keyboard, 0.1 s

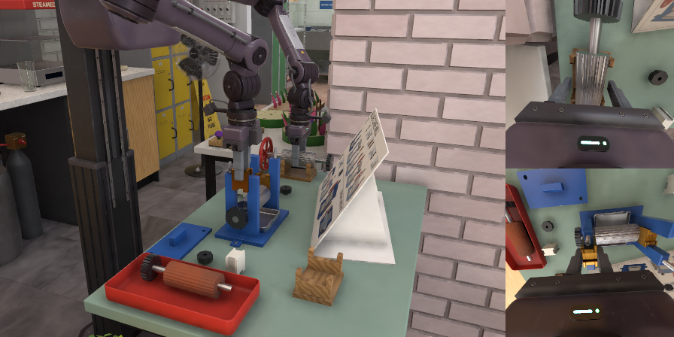R -26 378 996, -1 100 0, 39 0 92, 27. L 154 489 1422, 0 100 0, -38 0 -92, 70. Base. Camera 552, 0 35 94, 100 0 0

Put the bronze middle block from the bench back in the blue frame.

R> f12 x5
